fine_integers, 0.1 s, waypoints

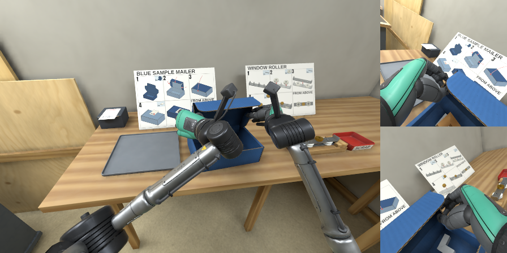R 644 -168 175, 75 46 -48, 59 -79 16, 5, tips 15 36 124, 20 61 127, 4 52 125, -13 48 121, -27 50 110. L 598 37 178, 88 -11 -47, -20 -97 -15, 2, tips 16 -39 124, 25 -60 127, 6 -54 125, -10 -43 56, -22 -42 51. Base. Head 5 24. Camera 159 8 424, 84 8 -54, 9 -100 -1
64436,-16818,17523,-23817,-9195,-14895,471,1487,3637,12440,2048,6060,12719,383,5155,12526,-1262,4776,12051,-2724,5012,10959,59796,3668,17775,-26390,3973,-16056,249,1582,-3916,12379,2453,-5950,12692,600,-5379,12451,-1014,-4292,5566,-2187,-4164,5065,0,0,0,876,4194

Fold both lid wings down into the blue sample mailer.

61361,-17869,13944,-21059,-10502,-17391,0,1192,4415,12188,2008,4770,12320,386,4920,12414,-1247,4765,12106,-2738,5098,10959,56346,3420,14131,-24051,5855,-18793,0,1372,-4304,12183,2253,-4823,12286,573,-4931,12231,-971,-4174,5669,-2129,-4124,5094,19,8,6,852,4198
